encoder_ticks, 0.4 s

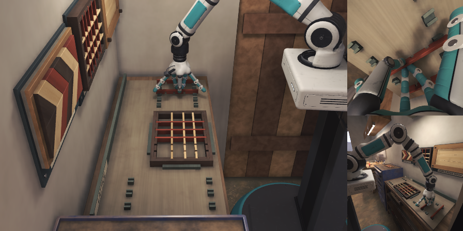R joints 25 54 92 0 35 59, 578 -244 48, 0 0 -100, 10 -100 0, 9, tips 0 -12 147, 112 -37 129, 8 10 147, -8 11 147, -111 -36 131. Torso joints 746. Base. Camera 463 1218 881, 8 -83 -56, -100 -9 -1
2337,2659,3089,2052,2441,2717,9,0,-12,147,112,-37,129,8,10,147,-8,11,147,-111,-36,131,746,0,0,2048

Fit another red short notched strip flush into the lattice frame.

2336,2645,3094,2052,2450,2718,0,0,5,136,109,-35,132,-2,-3,137,2,-2,138,-110,-35,132,746,0,0,2048
